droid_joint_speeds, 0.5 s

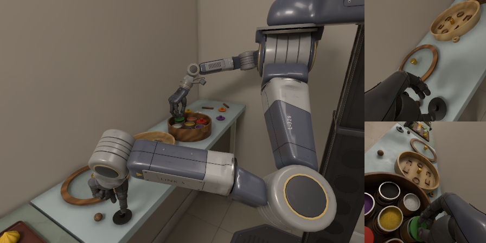R joints 34 74 -91 71 98 -53 -41, 557 -71 73, 0 0 -100, 34 94 0, 5, tips 15 35 124, 23 53 125, 5 56 125, -10 43 56, -22 42 51. L joints 100 51 -74 86 76 -74 -47, 397 482 56, 0 0 -100, -93 37 0, 32, tips 15 -23 125, 23 -70 126, 7 -70 125, -10 -40 66, -21 -39 59. Torso joints 622. Base. Camera 30 731 448, 50 -78 -39, -85 -52 -5

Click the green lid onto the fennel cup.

[-0.01, -0.01, -0.04, -0.01, 0.01, 0.05, -0.01, 1.00, 0.000, 0.000, 0.000, 0.000, 0.000, 0.000, 0.000, 0.000, 0.000, 0.000, 0.000, 0.000, 0.000, 0.000, 0.000, 0.00, 0.00, 0.00, 0.00, 0.00, 0.00, 0.00, 0.66, 0.000, 0.000, 0.000, 0.000, 0.000, 0.000, 0.000, 0.000, 0.000, 0.000, 0.000, 0.000, 0.000, 0.000, 0.000, 0.002, 0.000, 0.000, 0.000]
